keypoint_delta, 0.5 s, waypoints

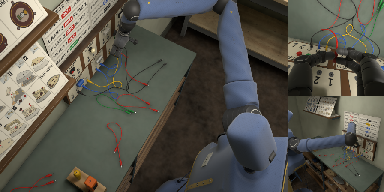R -57 1247 969, -20 97 10, -34 3 -94, 2, tips 0 -14 159, 15 10 160, -15 10 161. Base. Camera 1489, 6 87 48, 100 -7 0

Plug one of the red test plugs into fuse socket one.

R472503515498499498501499506t500512493i500491495m500490495 B500500500
